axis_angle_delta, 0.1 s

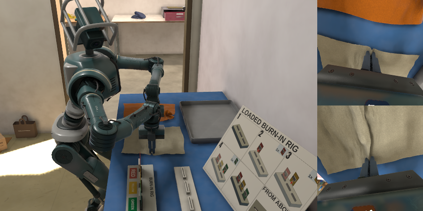R 308 -278 14, 1 0 -100, 100 -8 1, 2. L 325 -70 13, 1 1 -100, 100 -8 1, 3. Base. Camera 256 -1368 742, 7 90 -42, 100 -7 0

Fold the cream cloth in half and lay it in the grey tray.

right position: -0.1 -0.3 0.7; rotation: -0.28 0.95 -0.12 0.2; gripper: 0.4
left position: 0.0 -0.1 0.8; rotation: -0.87 0.50 -0.04 0.3; gripper: 0.6
base: 0.0 0.0 0.0
